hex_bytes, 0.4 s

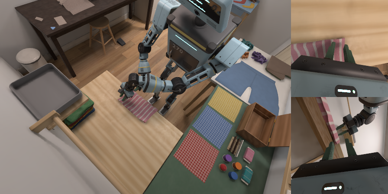R 53 973 604, -45 -50 -74, 25 -87 43, 36. L -52 903 467, -35 92 -17, -50 -3 86, 27. Base. Camera 1709, 12 87 47, 99 -14 0

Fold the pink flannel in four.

800800800800800800AD477181B9267EA827838C07800800800
